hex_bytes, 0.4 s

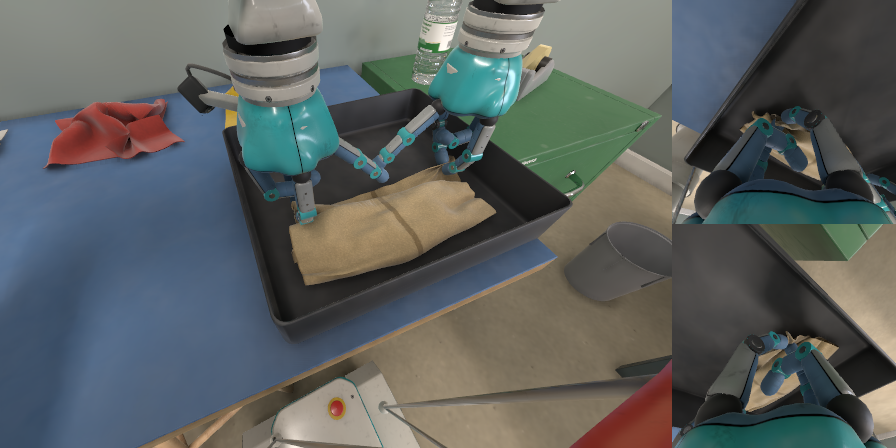R 142 209 272, 1 100 -1, 29 -2 -96, 0, tips 0 -3 121, -17 0 79, 0 10 124, -98 0 107. L -40 209 189, 1 100 -1, -36 1 93, 0, tips 0 5 122, -17 0 79, 0 -8 122, -98 0 106. Base. Head -26 52. Camera 253, 0 78 62, 100 0 0

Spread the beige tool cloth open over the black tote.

7D17187E4800800800FFF8008008008008008008008008008008008008168FB7EC800800800FFF800800800800800800800800800800800800800800800800800
